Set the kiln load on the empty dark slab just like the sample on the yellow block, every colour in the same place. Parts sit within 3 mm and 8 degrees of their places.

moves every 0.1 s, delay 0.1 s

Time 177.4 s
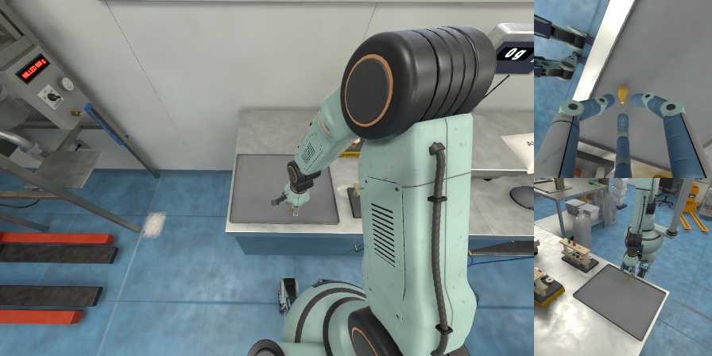C558 R518675331500600501502499600028t500478646i519511646m481511646e529531304

R500522499
R500518499t500505500i496498500m504498500
R500511500
R500505500t500505500m504498500
Rt500505500i496498500m504497500
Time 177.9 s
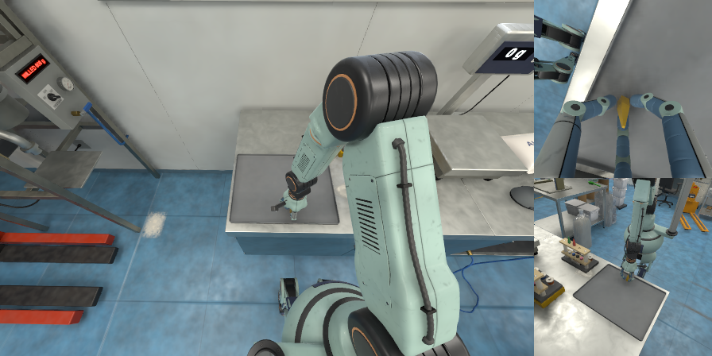C558 R518685331500600501502499600022t500481646i517510646m483510647e527540311

Rt500505500i496498500m504497500
Rt500505500i496498500m504497500
Rt500503500i500499500m501500500
R500498500t500503498i496497497m505498497
R500490501t500505497i491495495m509495495
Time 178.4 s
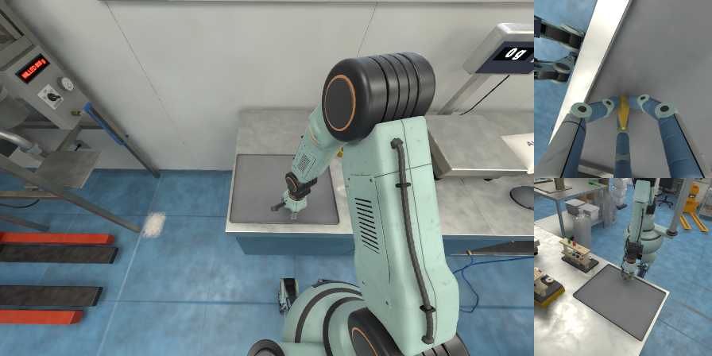C558 R518686331500600501502499600014t500487647i514508647m486507647e527540311

R501478501t500507495i488494493m512493493
R503464501t500507496i489495494m511494494
R506454501
R511450502i490495495
R517449504
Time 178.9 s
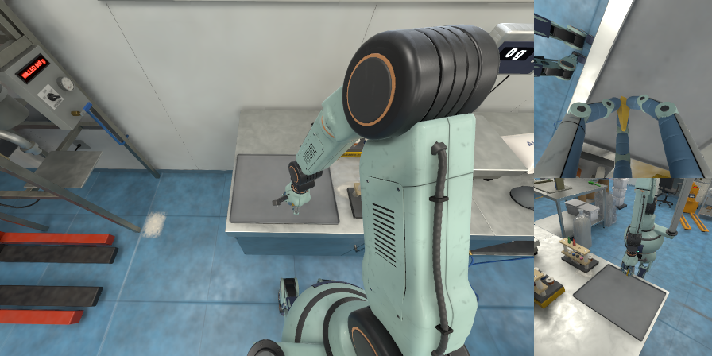C558 R519671331500600501502499600011t500488645i513507645m488506646e530528301

R525452506
R532458508
R540466510499500499500
R546474511
R550482512
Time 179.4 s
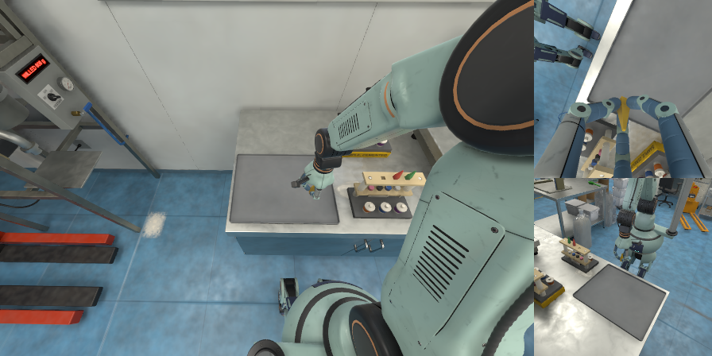C558 R535646334500600501502499600011t500488645i513507646m488506646e541514284

R552489512
R554495512
R555499512
R555501512
R555502512
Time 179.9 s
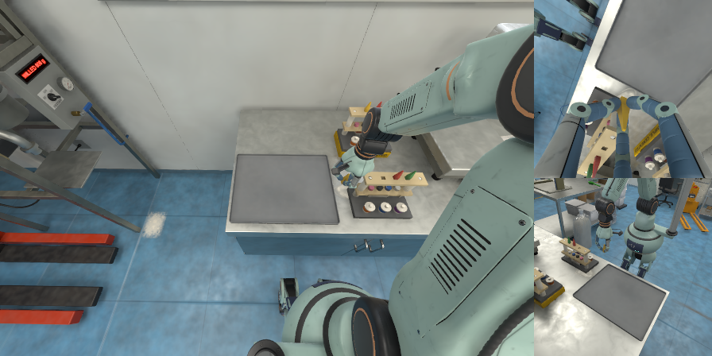C558 R563640341500600500502500600011t500488645i513507645m488506646e551514284

R555503512i490496495m511496494
R555504512
R551506512
R547508510
R534510507
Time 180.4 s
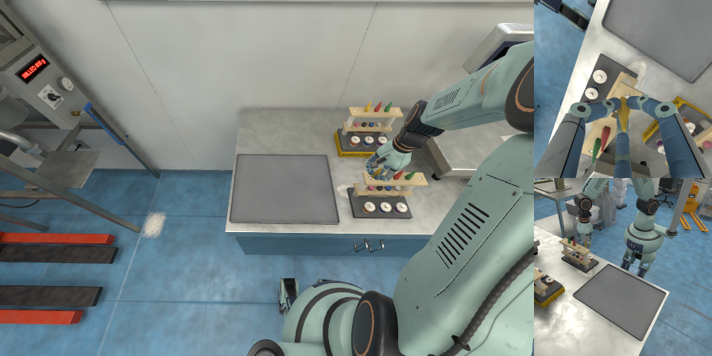C558 R592641347500600500502500600011t500488645i513507646m488507646e564521291

R520510505
R509506502
hold
hold
hold
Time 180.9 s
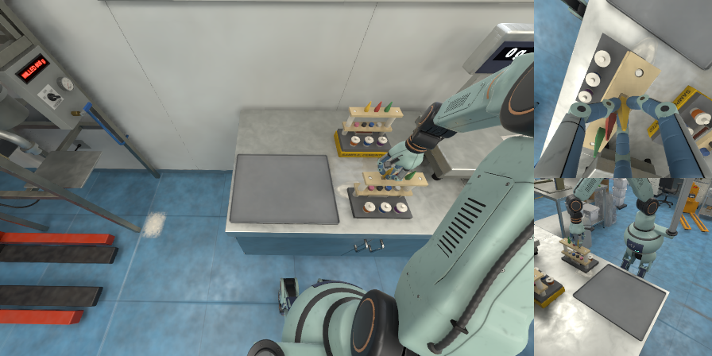C558 R603645349500600500502500600011t500488645i513507646m488507646e570525294

hold
R500501500501500499500i489497495
R499503499503500498500
R499505498
R500505499
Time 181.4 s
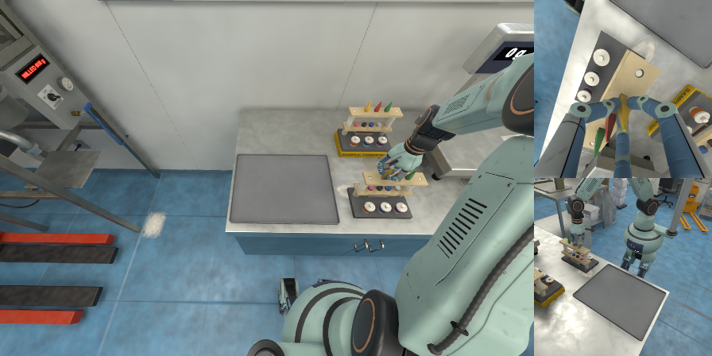C558 R603646349502600503502497600011t500488645i513508646m488507646e569525294

R500505500
R500505500
R500504500
R500504500
R500503500
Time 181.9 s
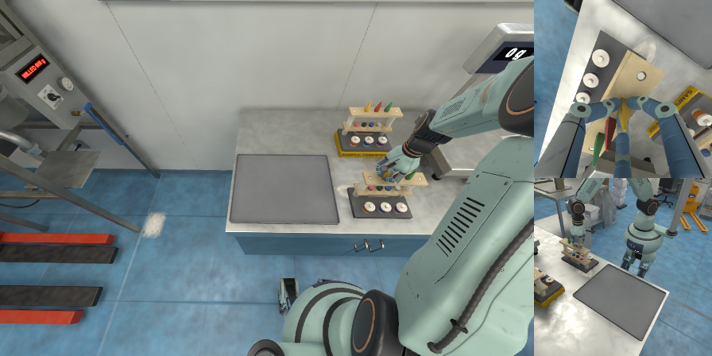C558 R603648349502600503502497600011t500488645i513508646m487507646e570526295

R500502500
hold
Rt500505498m512496494
hold
Rt500503499i495498498m506498497
R500500500t500500499i499500500m500499500
Rt500498500i502501500m498501500
Rt500496500i503502500m497502500
R500496500i503502500
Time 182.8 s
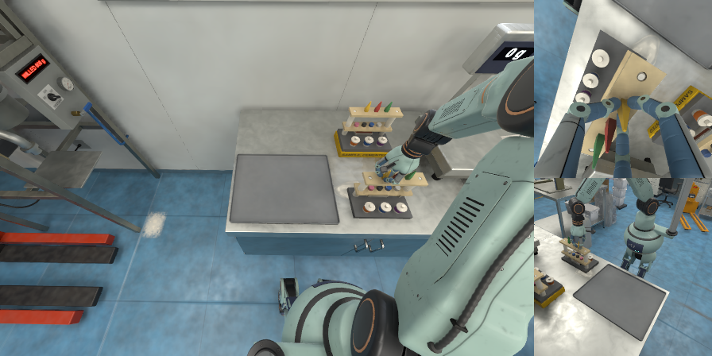C558 R603649349502600503502497600014t500487645i514508646m486507646e570526295

R500487500
R500475500t500497500m498501500
R500464499t500496500
R500462490t500496501i501500500m499501500
R500468474500501500500
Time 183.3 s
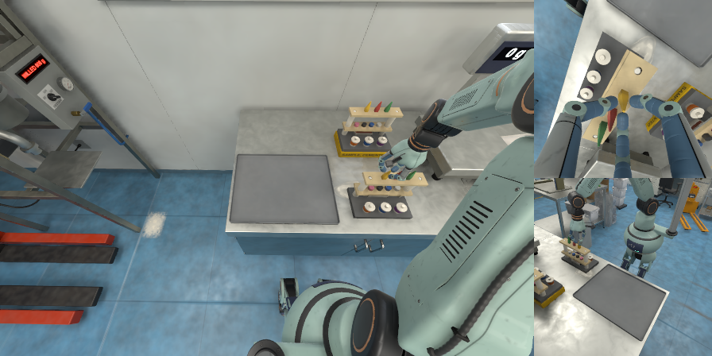C558 R603639349503600503502497600021t500482645i516510646m483509646e567521290

R500478461t500487501i511506501m489507501
R499489454t500477501i520511501m480512501
R499497453m482511500
R500501456t500488500
R500504464
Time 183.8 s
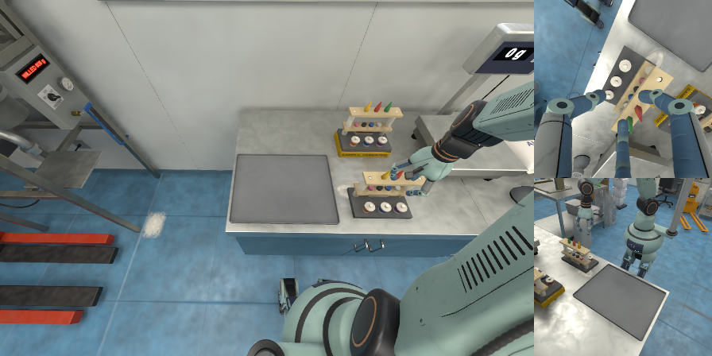C558 R602629328503600504503496600060t500461647i532519647m468519647e561511273

R500505476
R499505487
hold
hold
hold
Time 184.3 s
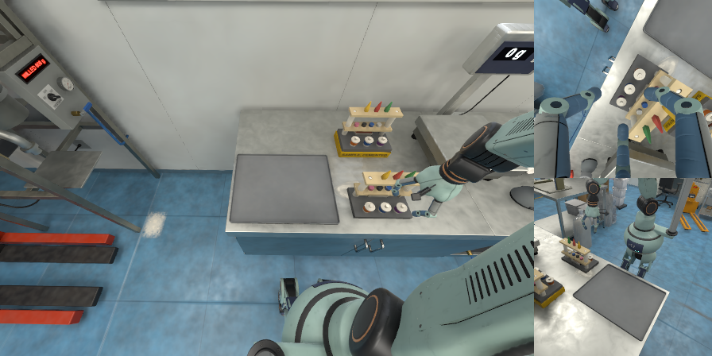C558 R602631317503600503503496600069t500457647i537521647m463522646e559508268

hold
hold
hold
hold
hold
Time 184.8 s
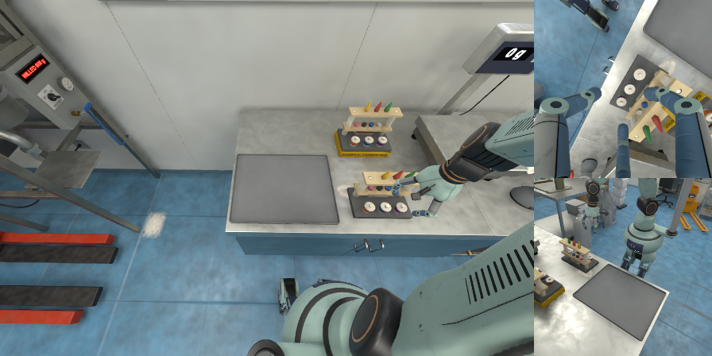C558 R602631317503600503503497600069t500457647i537521647m463522646e560508268

hold
hold
hold
hold
hold
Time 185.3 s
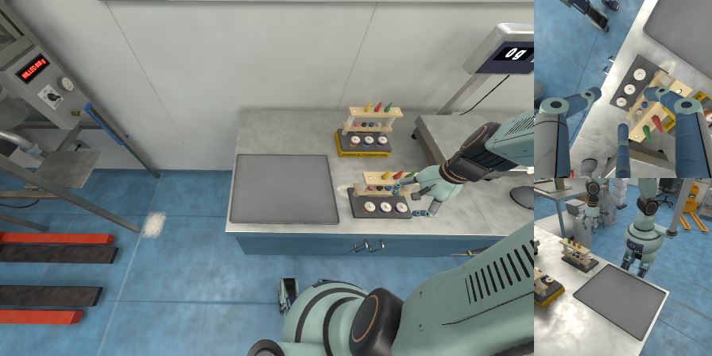C558 R602631317503600503503497600069t500457647i537521647m463522646e560508268

done
